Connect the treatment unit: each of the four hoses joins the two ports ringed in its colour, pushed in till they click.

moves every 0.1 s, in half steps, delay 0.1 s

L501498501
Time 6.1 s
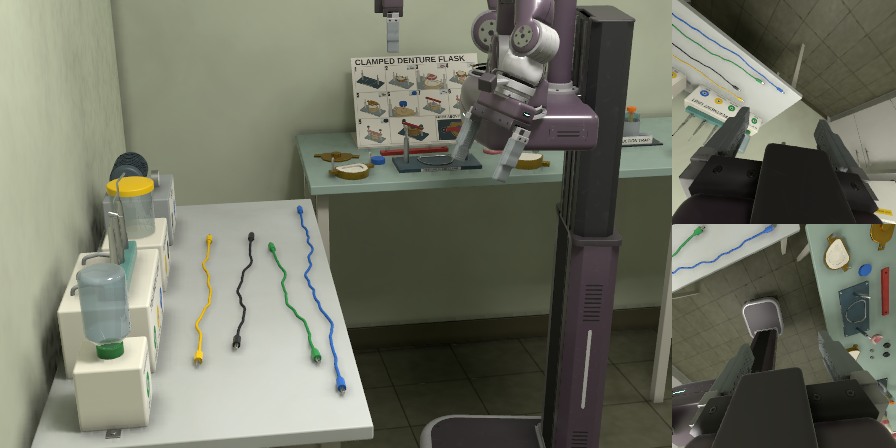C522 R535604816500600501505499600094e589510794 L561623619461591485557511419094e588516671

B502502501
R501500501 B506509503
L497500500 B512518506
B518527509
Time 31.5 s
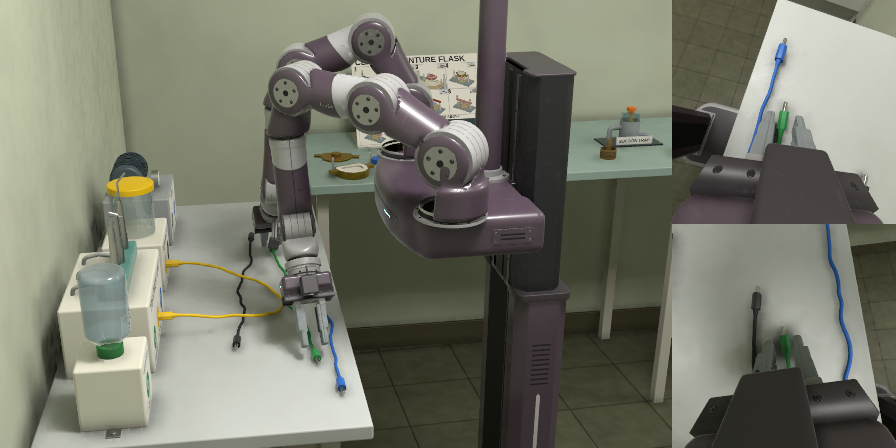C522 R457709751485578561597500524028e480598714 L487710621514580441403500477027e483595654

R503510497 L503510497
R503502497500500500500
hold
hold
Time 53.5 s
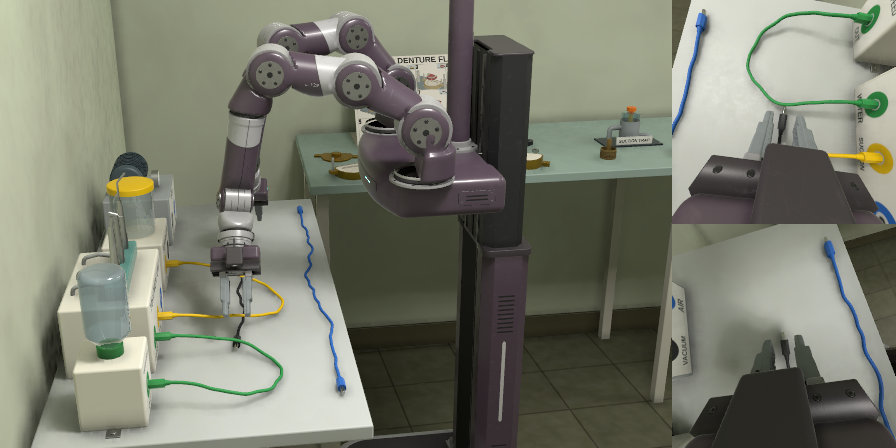C522 R444699769497580560600500505030e470589744 L450700635503578438400500495030e470588672

R501504501 L501502486
R500512500500500500497 L501506469500500500497
R500518497 L502516458
R499522496 L503526456
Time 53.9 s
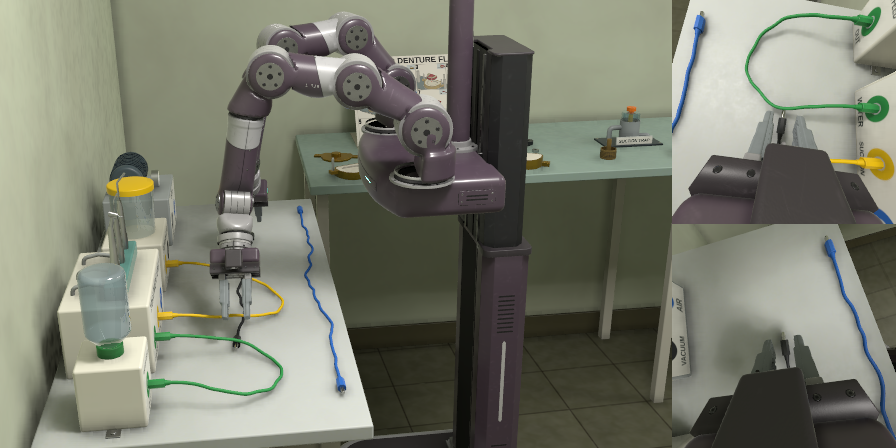C522 R444701769497580560600500505027e469591744 L449701631503578438400500495027e469590668

R499526496 L503538468
R499530499 L501544486
R500532500 L499538514
R501530501 L501526537
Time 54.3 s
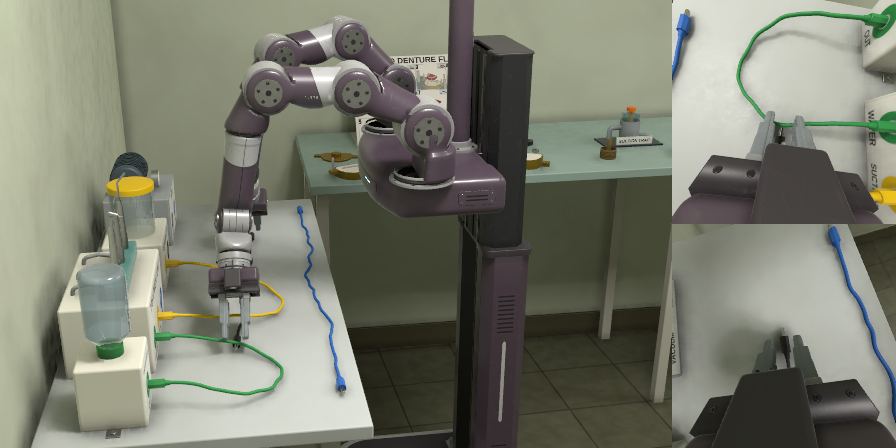C522 R443707768497580560600500505027e467597743 L449709625504578438400500495027e467598665

R503524500 L501514543
R504516502 L501504537
R501508501 L500500524
L499498514
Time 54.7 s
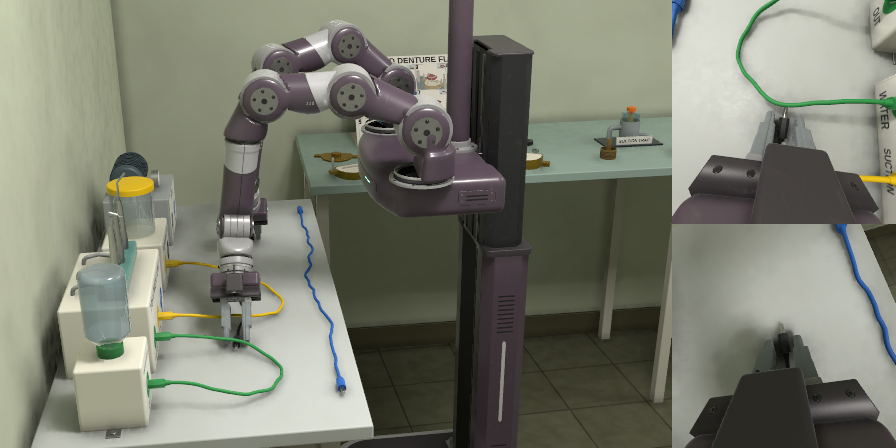C522 R443712768497580560600500505027e466600742 L449712633503578438400500495027e466600671

R501500499
L503498503
hold
R501498501500500500473 L501498501500502500473
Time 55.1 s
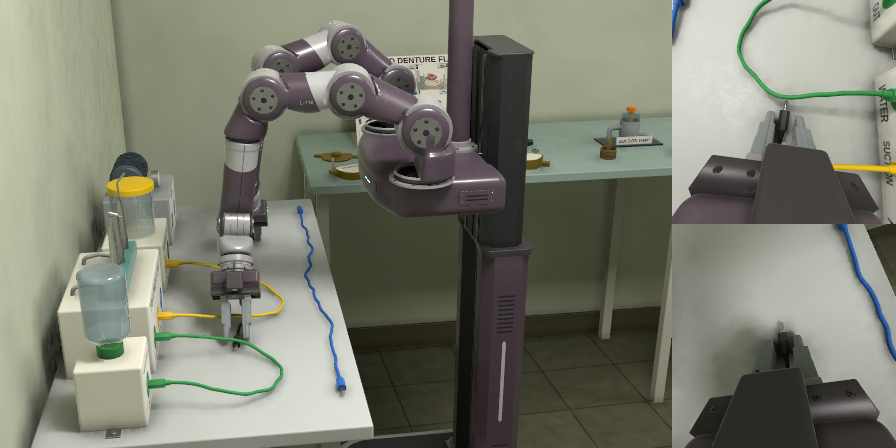C522 R443712768497580560600500505027e466601742 L449712634503578438400500495027e466600672

hold
hold
hold
L503498500
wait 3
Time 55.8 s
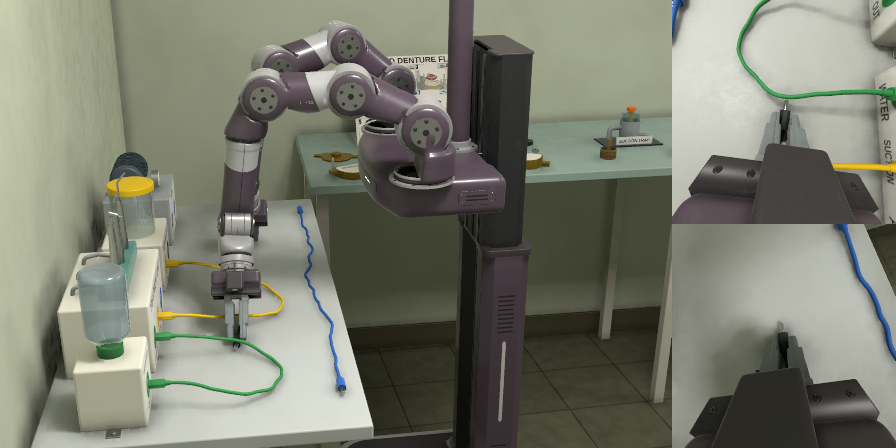C522 R443712768497580560600500505014e466601742 L449712634503578438400500496014e466600672

R507482502 L508482503
R515462502500498500500 L514462506
R525440504500494500500 L522440515500504500500
R530428505500490500500 L529428525500508500500
R530418505500482500500 L531418539500516500500
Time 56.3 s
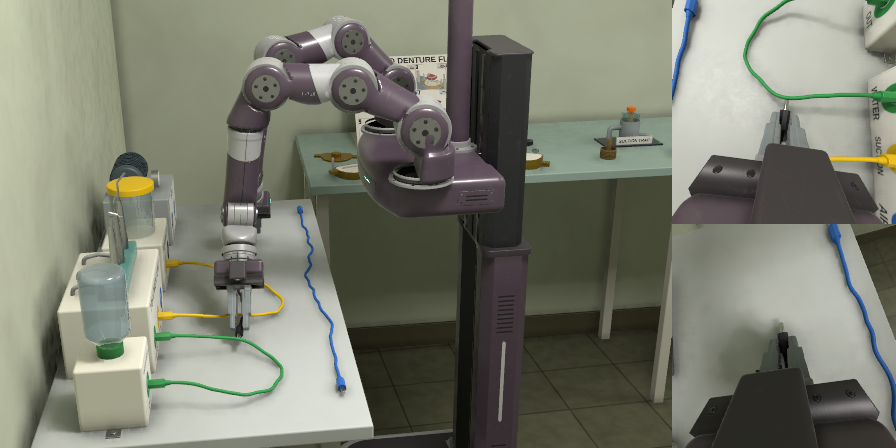C522 R446703769495580560600500508014e471589743 L452703636501578438400500498014e470589674

R528414507500474500500 L528412551499524499500
R524414508501468499500 L523414563499530499500
R517424509501464499500 L516424573499532499500
R507436507501462499500 L508436580500534500500
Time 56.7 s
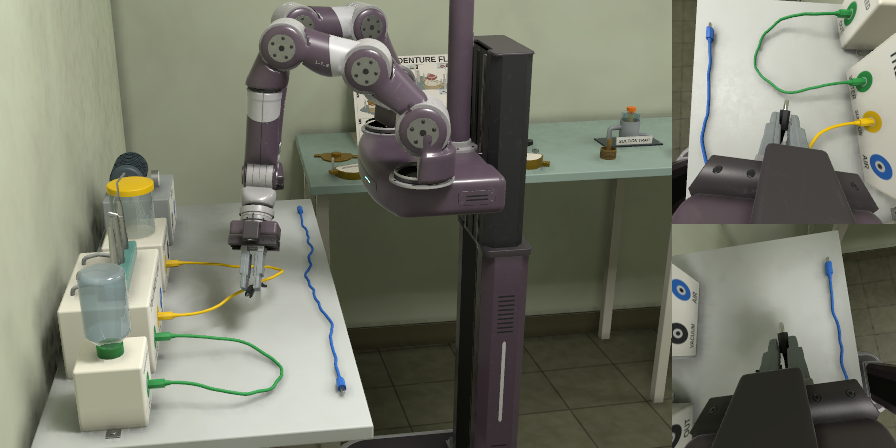C522 R451686770483580557596500528014e483572746 L456686648489578438401499516014e480572684

R500446506500462500500 L500446582501534499500
R493454504500462500500 L491456585501534499500
R487462504500462500500 L485464587500534500500
R480472505500462500500 L482472587500534500500
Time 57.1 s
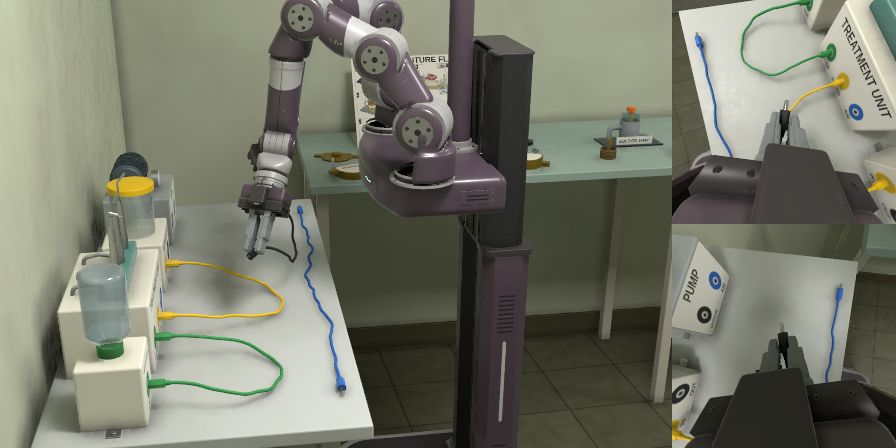C522 R451675771468580550584500554014e492563751 L456675665475578443408500540014e490563694

R476478503500462500500 L477476587500536500500
R472484505500464500500 L473484585501536499500
R466490502500462500500 L468490587501536499500
R463496501499462501500 L466498584500536500500
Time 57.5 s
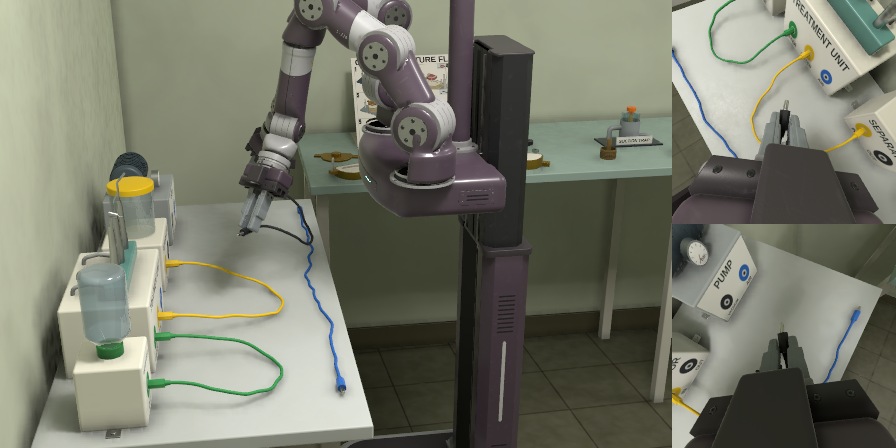C522 R445671772456580540567500574014e495561757 L450671683462578451421500561014e495561702

R463500501499462501500e514512530 L464504582501536501500e502506520
R462506503499462501500 L462508579503534500500e496514528
R460512501500462500500 L460512575501534501500e490518528
R456516500500462500500e488524525 L456518573501536501500e486524526
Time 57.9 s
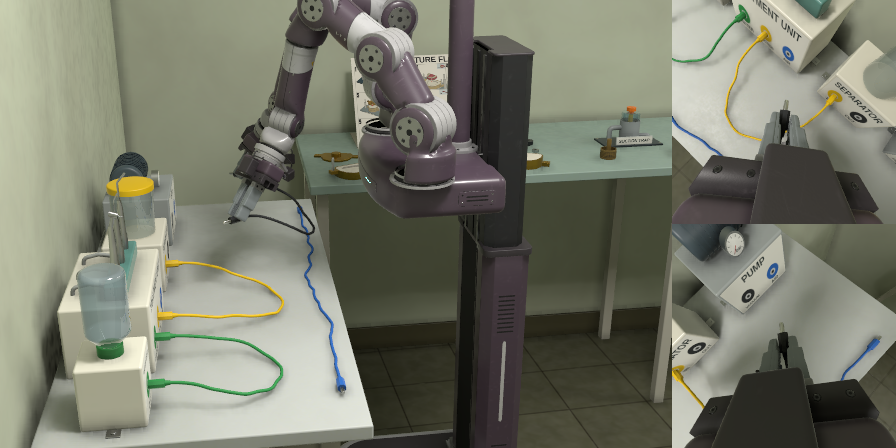C522 R437672773446580526544500590015e496564763 L442672700451578461439500579014e494564708

R453522500499462501500e490514512 L458524569500536500500e486530521
R453526500499462501500 L455528566501536499500
R453532500499460501500 L455532563503536500500
R455536501499460501500 L454536556501536501500
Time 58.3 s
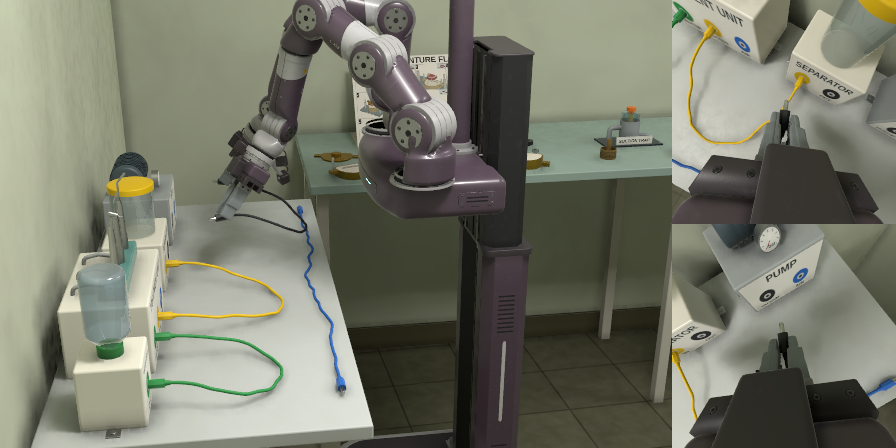C522 R427678773441580511518500598015e493572768 L432678714443578475460501592014e490571712

R455542501499462501500e454546529 L454544553501536501500
R453550500499468501500e435544527 L451552548503532500500e479530506
R453556497497474500500 L449558542503526500500
R459560494500484500500 L455562531
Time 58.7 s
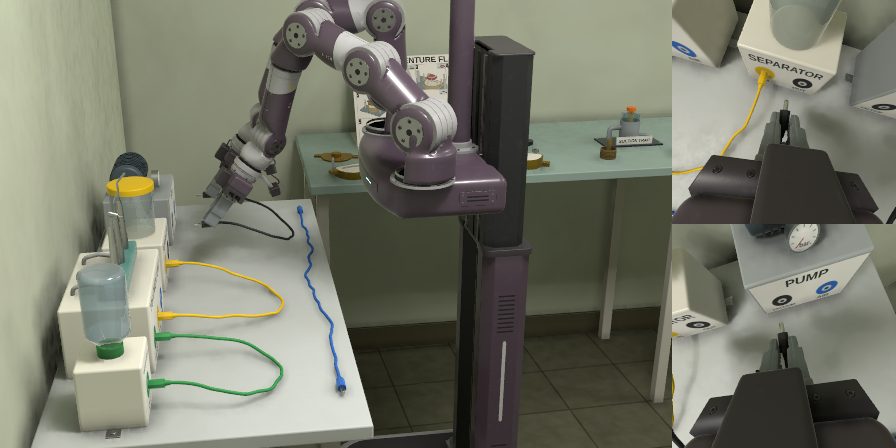C522 R417688774440580495492500600015e482582774 L422688725439578489483500598014e484582714

R466554493 L465556521501506501500
R476544495 L475544512
R485530495499500501500 L483532502
R490518495 L490520498
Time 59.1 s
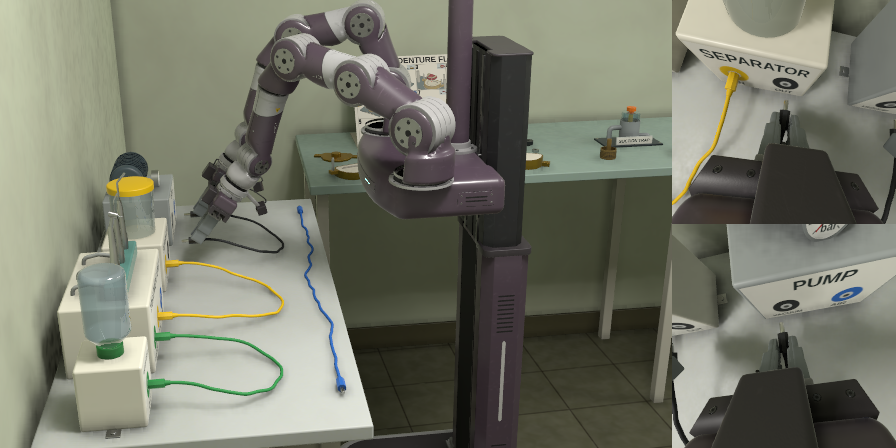C522 R410699773441580493487500599015e475591774 L415699729438578492487500599014e479593716

R496510496 L497512497
R500504497
hold
hold
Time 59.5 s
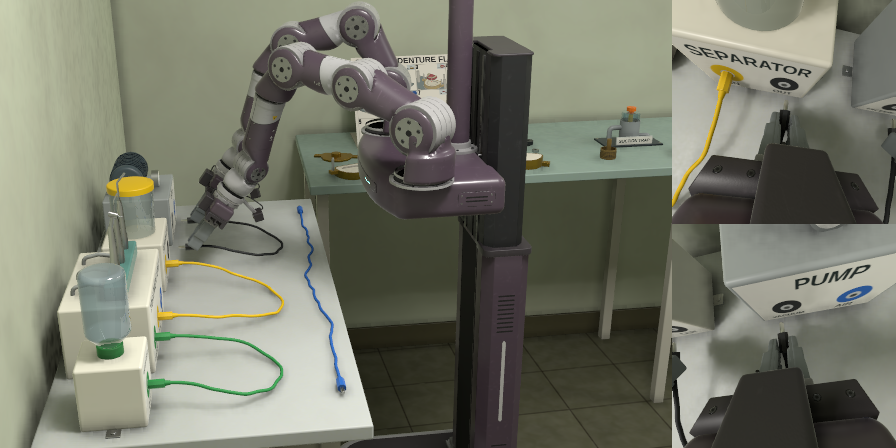C522 R409701773441580492487500599015e474593774 L414701729438578492487500599014e479595716

hold
hold
L502498496
R502496496
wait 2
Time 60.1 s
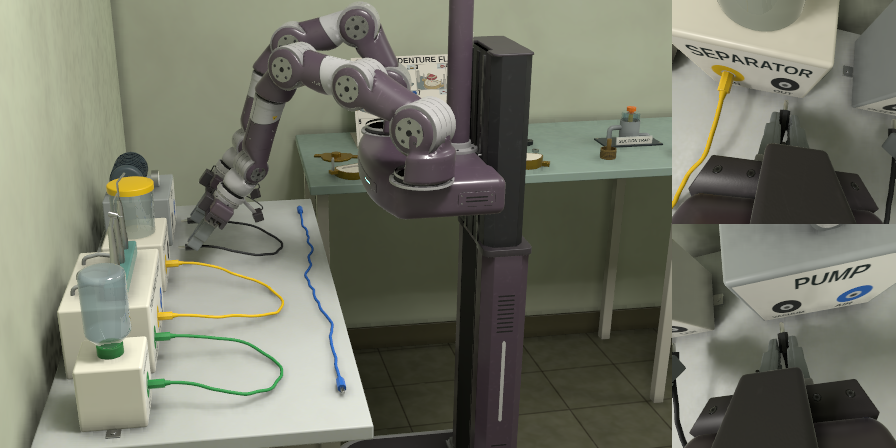C522 R408701773441580492487500599015e474593774 L414701729438578492487500599014e478595716

hold
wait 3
R497498506 L497500494
R491498511 L493500490
R488500511 L490500490
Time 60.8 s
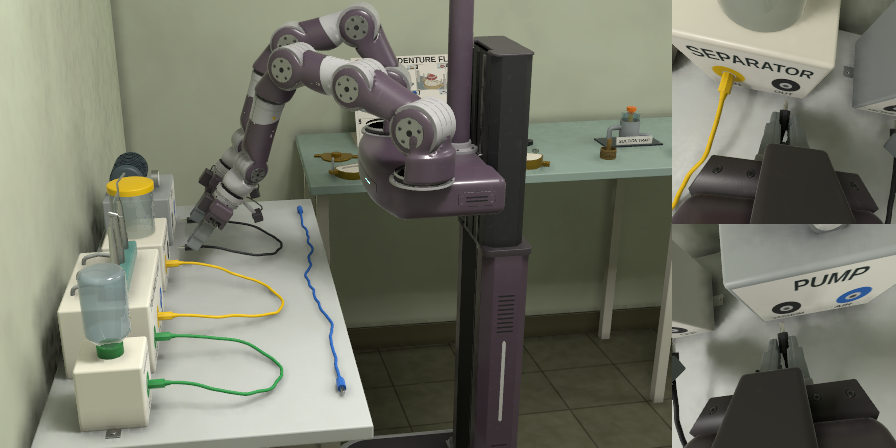C522 R407701774441580492487500599015e474593775 L413701728438578492487500599014e478595715

R487498509 L490498493
R488498505 L490498495
R490496501 L489496497
R490496498 L489496497
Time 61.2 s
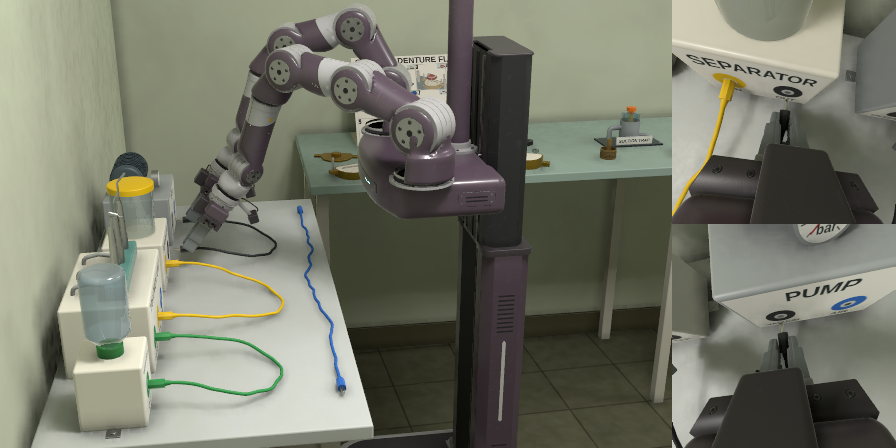C522 R405701775441580492487500599015e472594776 L410701727438578492487500599014e477596714

R489496497 L490498495
R489498497 L490500495
R490498498 L490498498
R494498497 L494496500
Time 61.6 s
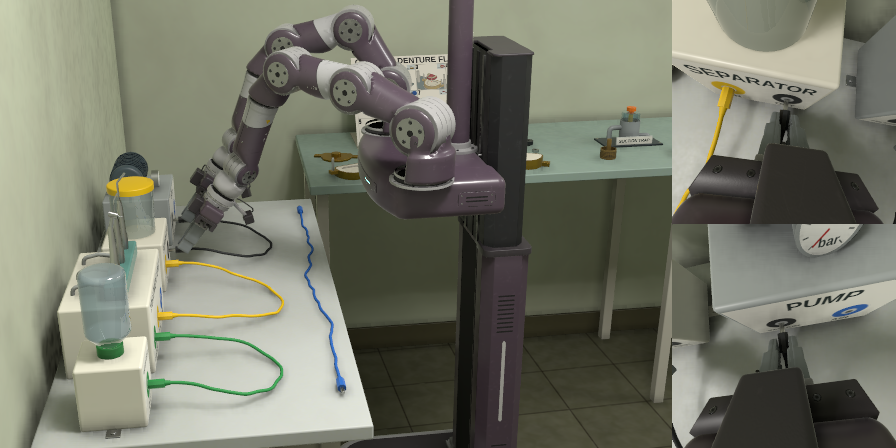C522 R402701775441580492487500599015e471594776 L407701727438578492487500599014e476597713

hold
L501498499
hold
R499498499 L500498497
R490496498500500503500 L492498497
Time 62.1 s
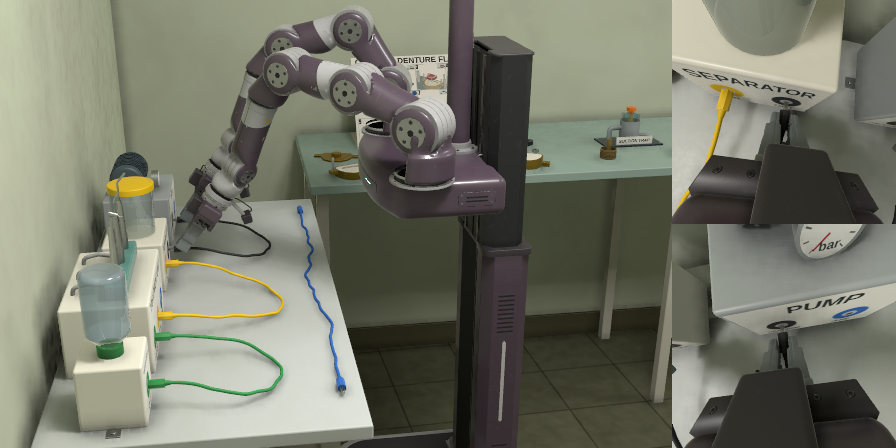C522 R402701775441580492487500599015e471594776 L407701727438578492487500599014e476597713

R480494496 L480496496500500503500
R472492496500500506500 L475494496500500506500
R466490496500500508500 L469494496500500508500
R469490496 L470492497
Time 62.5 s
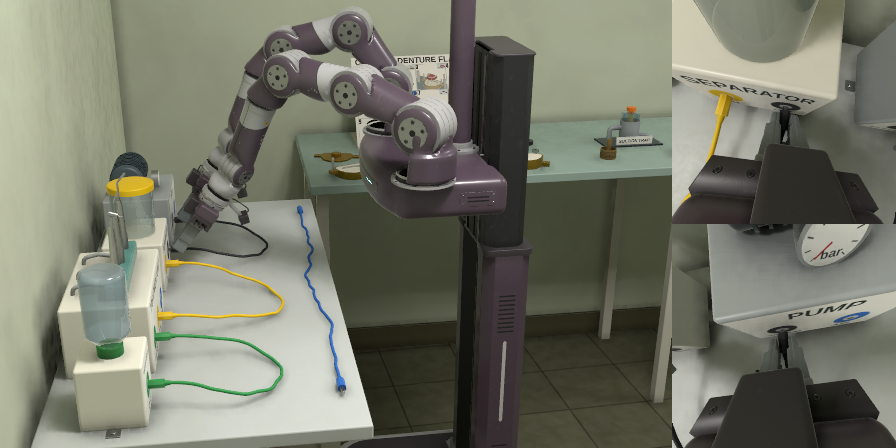C522 R400701775440580492487500599015e469596775 L405701726438578492487500599014e475599713

R463490496500500508500 L468492497501498507500
R461490496 L465492497
R459490497500500511500 L462492497501500510500
R458490496 L461494496
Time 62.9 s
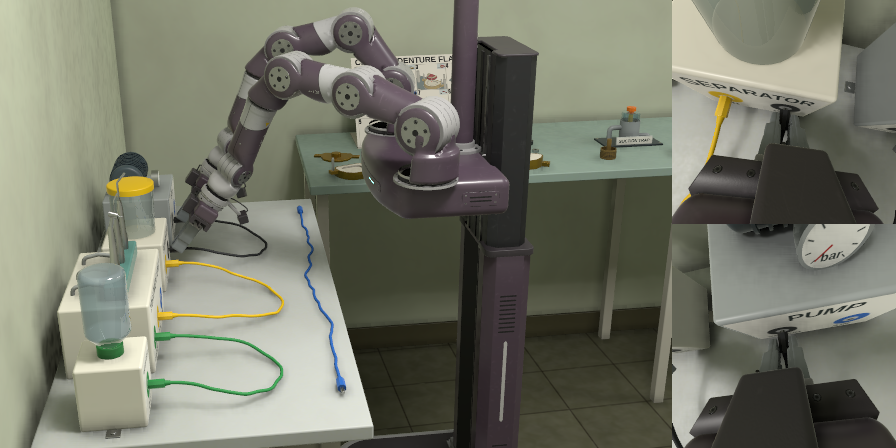C522 R400701775441580492487500599015e468596775 L405701726438578492487500599014e474600712

R458492496
R461488496 L465492497500498508500
R461486496 L465490497
hold
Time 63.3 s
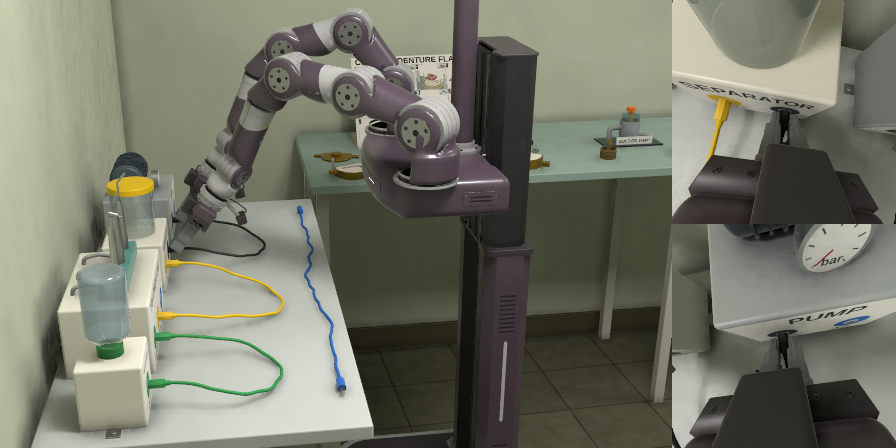C522 R399701775440580493488500599015e468596775 L404701726437578492487500599014e474600712

R461488496 L463492496
hold
hold
R478492496498498507500 L479496498500498506500
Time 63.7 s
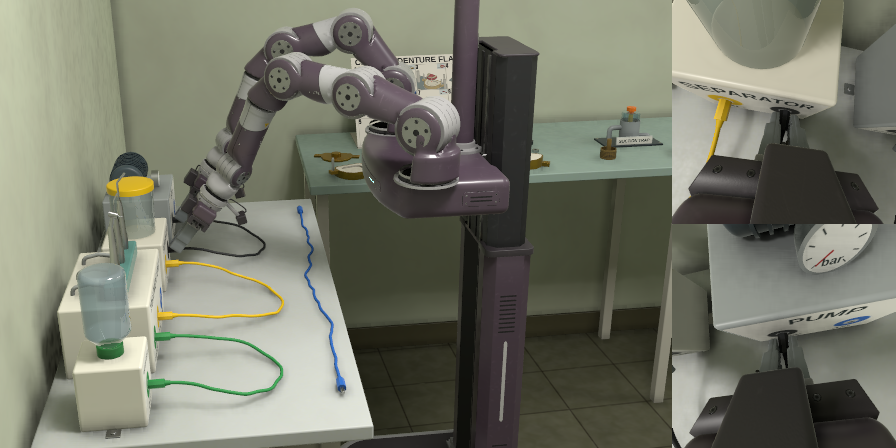C522 R399701775441580493488500599015e468597775 L404701726437578492487500599014e474600712

R493496498500500503500 L493498498500500500500
R503496497 L503498500
R510498499500500500500 L510500499500500500500
L510500499
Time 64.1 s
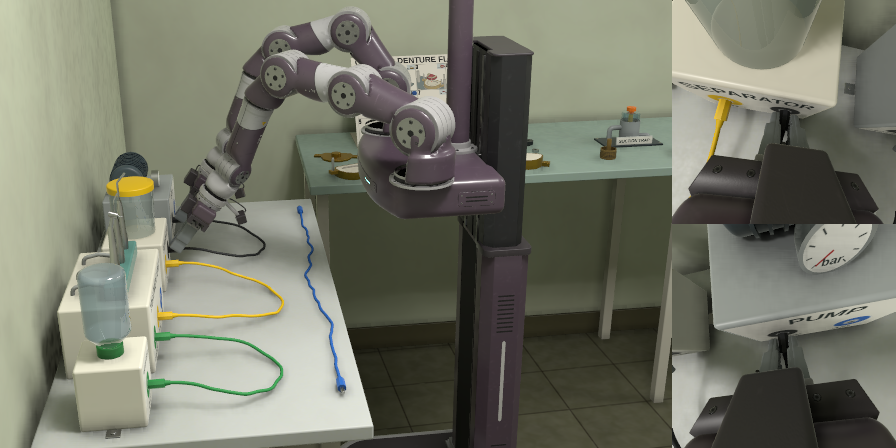C522 R399701775440580493488500599015e469595775 L404701726438578492487500599014e475598712

R509498498
hold
hold
R504496499500500500500 L504496499500500500500 B500500500
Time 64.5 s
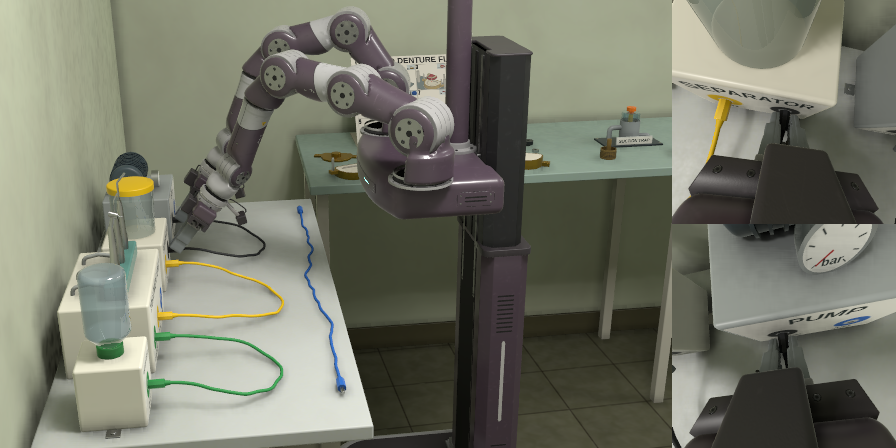C522 R399701775440580492487500599015e469595775 L404701726437578492487500599014e475598713

hold
hold
hold
R503496497 L503498497
hold
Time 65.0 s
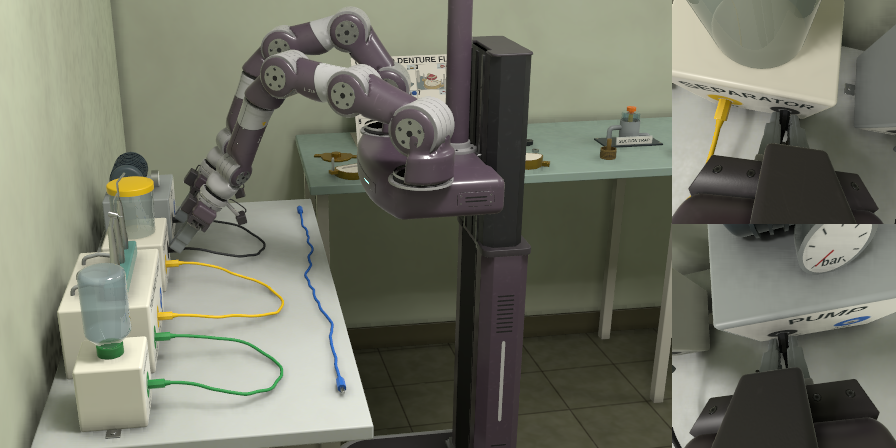C522 R399701775440580492487500599015e469595775 L404701726437578492487500599014e475598713

hold
hold
R504498499500500500516 L503498497500500500516
hold
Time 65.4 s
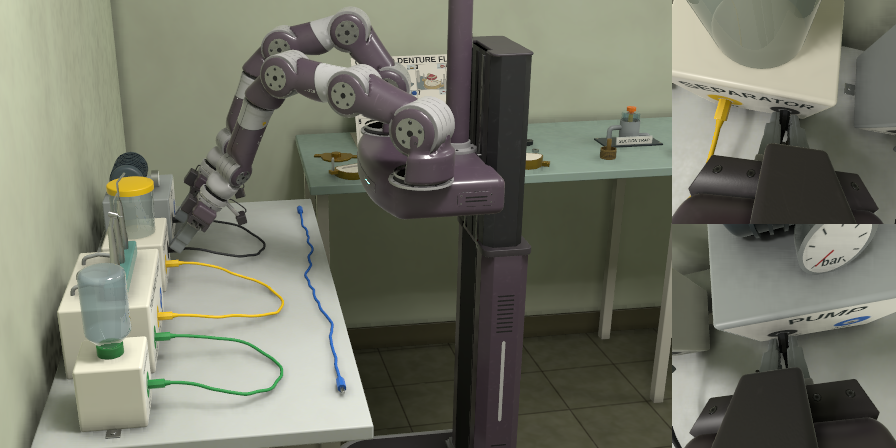C522 R399701775440580492487500599015e469595775 L404701726437578492487500599015e475598713

hold
R501496499
R504494499 L504496499
R516486499 L517486501501500499500
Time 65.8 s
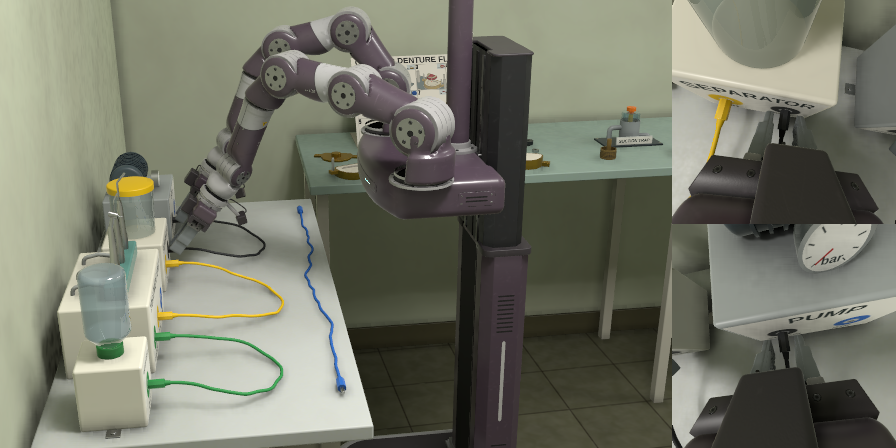C522 R399701775441580492487500599031e469595775 L404701726438578492487500599030e475598713

R528476501 L530476500
R542468507500504500500 L544468489500496500500
R552464512500510500500 L556464475500490500500
R557468518500522500500 L568468453500478497500
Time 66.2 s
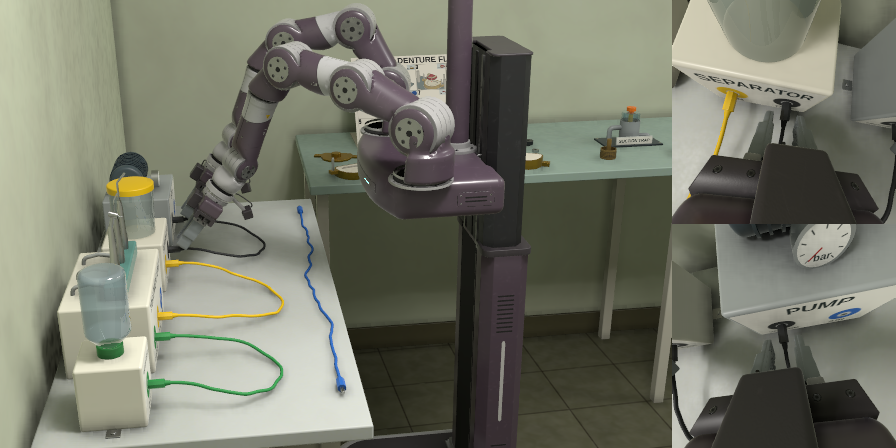C522 R405696776440580493489500599031e475588776 L411696725438578491485500599030e479590713

R560476524501532499500 L573476432500468497500
R561484528501536499500 L575484417500464500500
R561488528501534499500 L577488407500464500500
R560490529501532499500 L573492402499466499500
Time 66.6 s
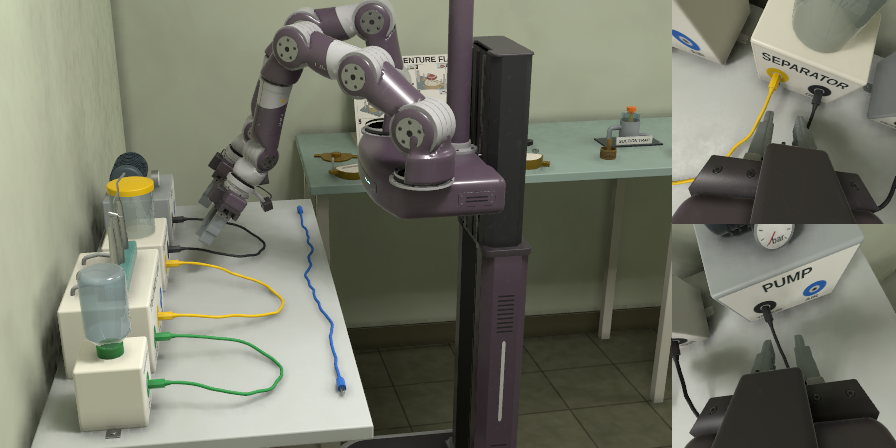C522 R417691781440580506511500599031e485583774 L425692712442578479465499594030e483581710

R557492532503530500500 L572494401499468499500
R554494532503530500500 L570496399499468499500
R554496529500528500500 L569494401499470499500
R554496529500528500500 L569496398500472500500
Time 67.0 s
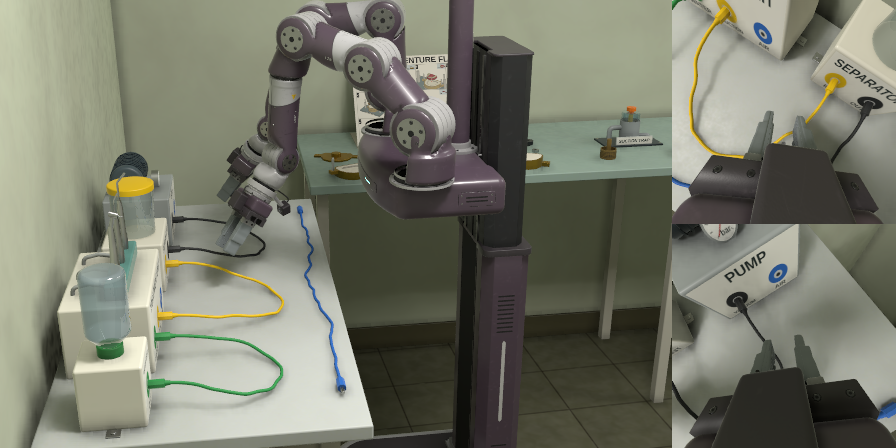C522 R429690788443580519532500595031e489580774 L440691692448579467445499584030e484577704

R551496529501528499500 L568498399500472500500
R551498529503526500500 L566498398499472499500
R548498529503524500500 L565498399500474497500
R548498529500526500500 L565498399500474500500
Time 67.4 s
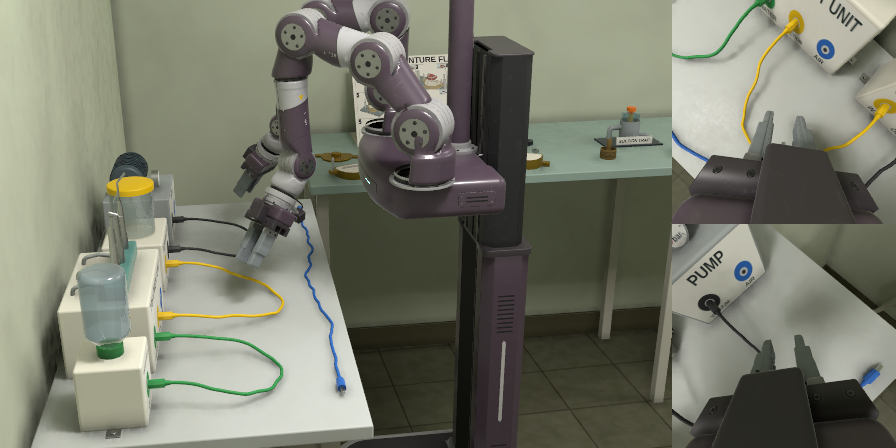C522 R439690794447580529549500587031e491578774 L454690672456579459431499572030e483575693

R548498529500526500500 L565500399500474500500
R548498529500526500500 L563500401499474499500
R548500529503526500500 L565500399499474499500
R547500527503526500500 L565500399499472499500
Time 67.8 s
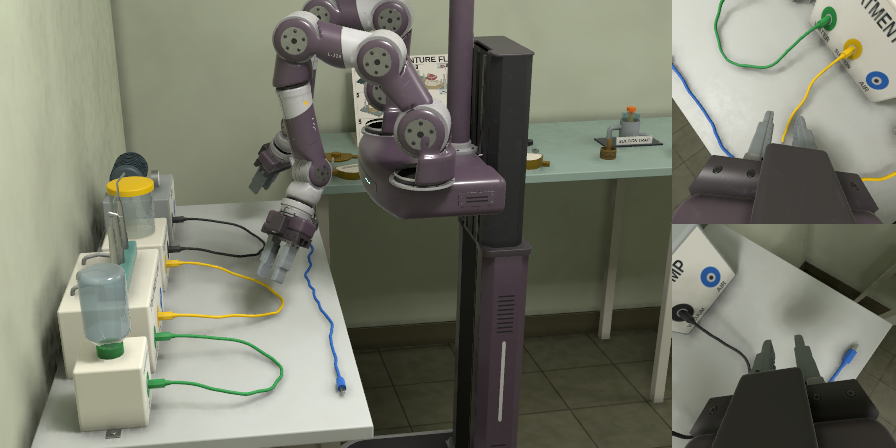C522 R448690801453580538564500577031e493577775 L467690652464580452419499558030e482575678

R547500527501526499500 L565502399500472500500
R548500529500526500500 L565502399500472500500e510508396
R548502529501528501500 L563502401499472499500e518506393
R548504529501530501500 L562504399499470499500e527506393
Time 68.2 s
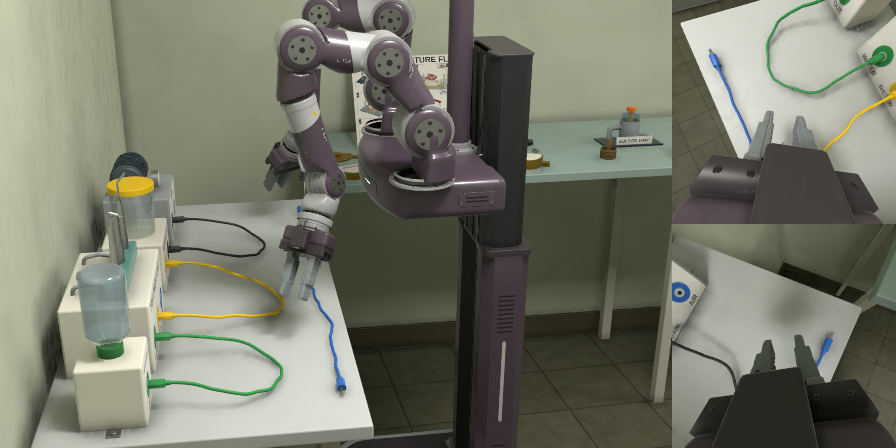C522 R458690807461580546577500564031e494577777 L480691631474581447409498542030e485576657

R547504527501530499500 L562506399499468499500e538506397
R544506527501532499500 L558506400499466499500e542506407
R543510529501536499500 L558510400499464499500e543506414
R537514526500538500500 L552514411500462500500e535510429
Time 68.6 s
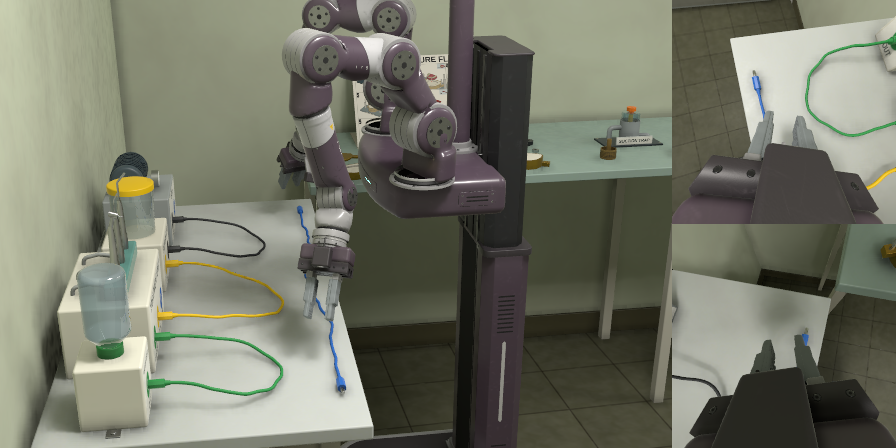C522 R467692812473580554589500545031e492578779 L492692610487581443402499520030e494577637

R533516521501538501500 L544518424501460499500e525514444
R525518515503532500500 L530518445500466497500e507516463
R515518510501526499500 L518518464499472499500
R505518506500520500500 L511516482499480499500
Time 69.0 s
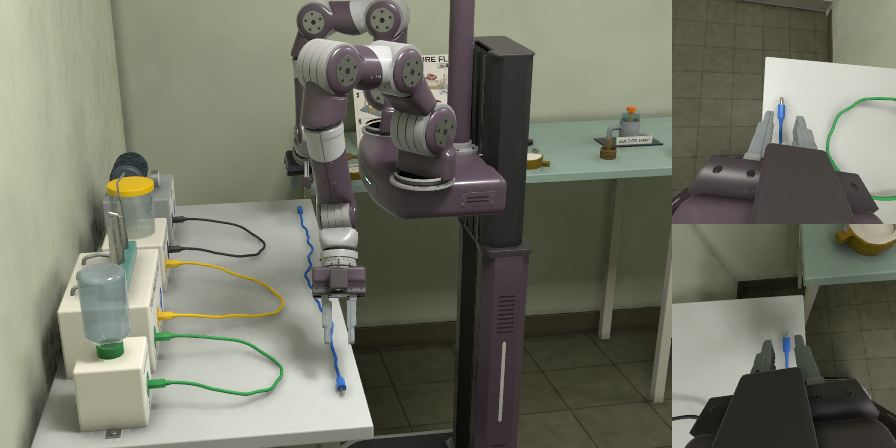C522 R473696816487579560598500522031e488582780 L500696596502582442400500496030e497581628

R503516503500512500500 L506514492499486499500
R504512502500506500500 L503510497
R503506500 L501506499
R503504500
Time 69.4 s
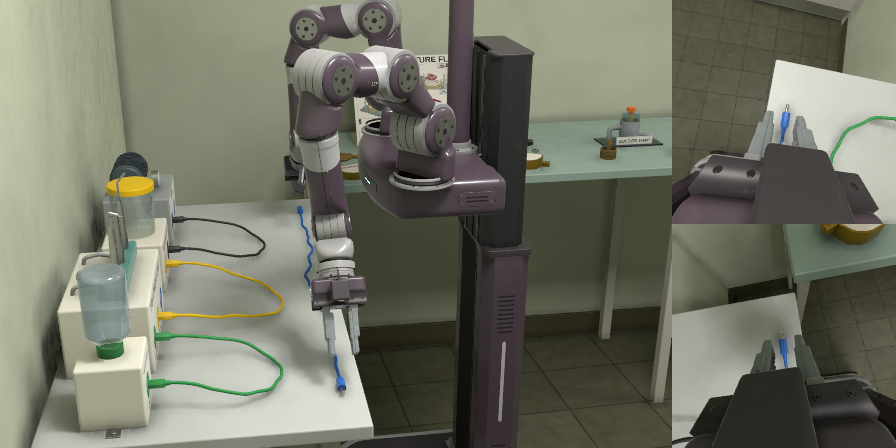C522 R473699817492579561599500513031e486585780 L501699594508581442401500487030e495583627

hold
hold
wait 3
R501500504 L503498503
hold
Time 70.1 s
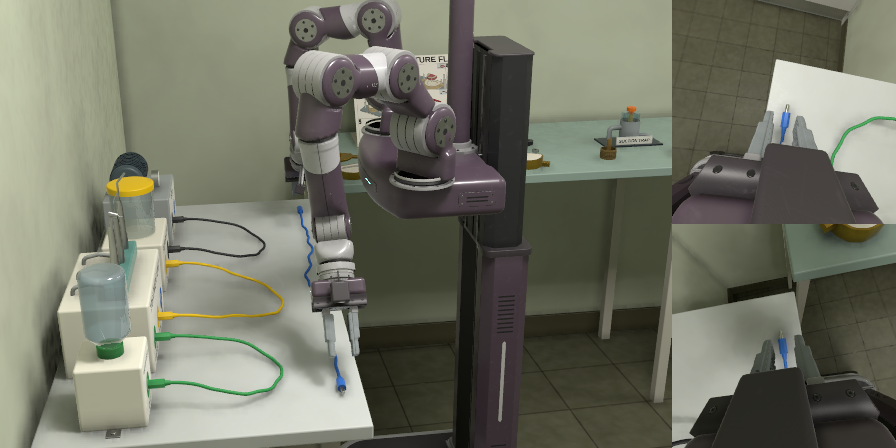C522 R473699817492579561599500514031e486585780 L501700594508581442401500487030e495583627

hold
hold
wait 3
R499512499500500500497 L497512497
R494526497500500500497 L493526495
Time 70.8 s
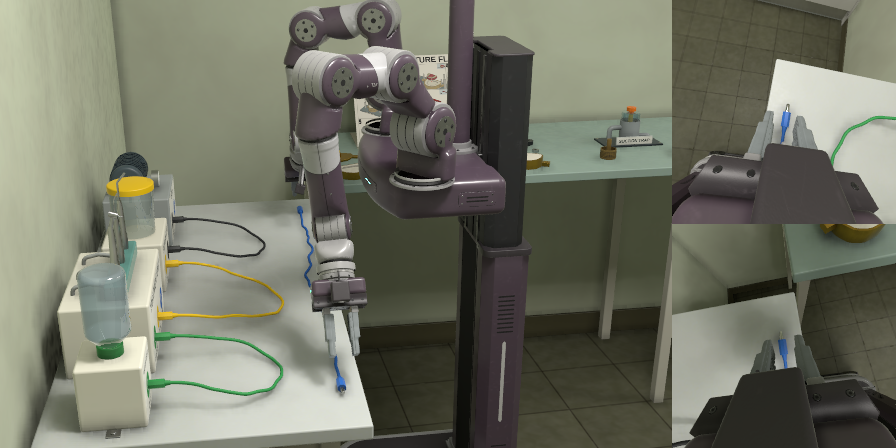C522 R473700817492579561599500514031e485586780 L501700594508581442401500487030e495584627

R493538495 L493538495
R493542498 L494542497499502501500
R497538500 L497540497
R500530500 L500530500
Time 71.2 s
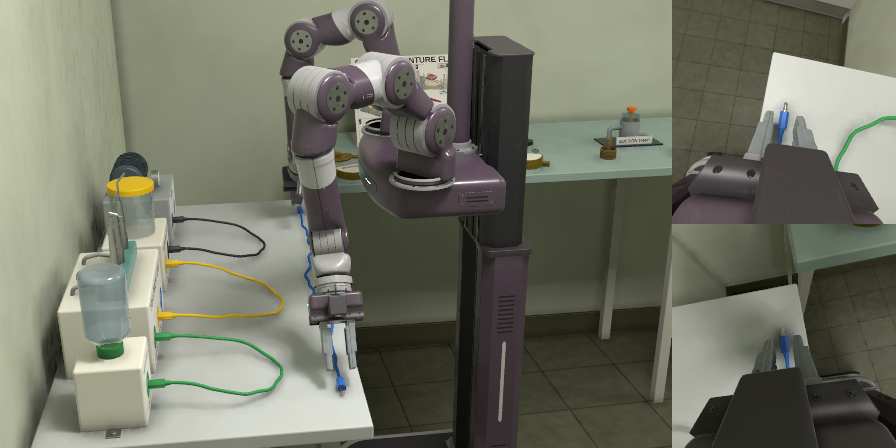C522 R472708817492579561599500513028e481594780 L500708593507581442401500488030e492593625

R501520499 L501520501
R503510500 L501510501
R501504501
hold
